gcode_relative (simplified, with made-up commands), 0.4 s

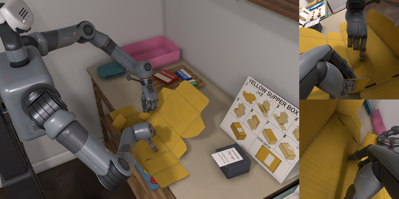R 505 -57 16, 38 -5 -92, 20 98 3, 74, tips 17 -14 121, 29 108 123, 6 44 75, -13 40 67. L 552 93 86, -24 5 -97, -11 99 8, 0, tips 15 -35 123, 24 -49 123, 6 -50 124, -13 -52 121. Base. Camera 39 -1065 1123, 34 72 -61, 88 -46 -6

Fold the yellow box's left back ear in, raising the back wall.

T1 G91 G1 X0.0 Y0.0 Z0.0 A0.0 B0.0 C0.0 S58.9
T2 G91 G1 X-6.5 Y-1.1 Z-0.9 A-0.2 B0.1 C0.8 S0.0
T2 M100 (thumb) 1.3 -0.7 -0.6
